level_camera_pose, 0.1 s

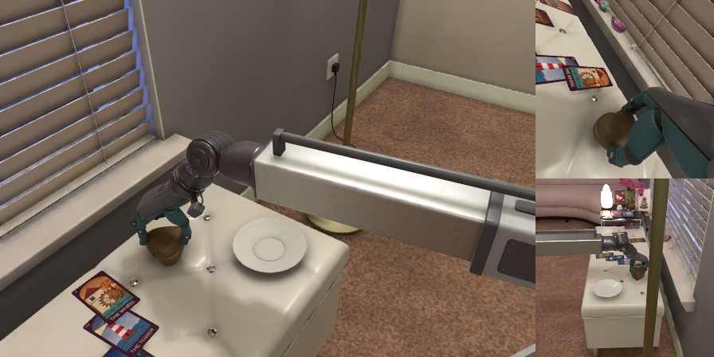R -209 656 641, 1 100 2, -100 1 9, 65, tips 15 8 122, 24 88 123, 6 89 123, -8 29 64, -17 31 56. Camera 700, 0 62 78, 100 1 0
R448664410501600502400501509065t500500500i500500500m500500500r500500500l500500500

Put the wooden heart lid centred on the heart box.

R448664410501600502400501509050t501524496i497486500m501486498r500499498l501500501
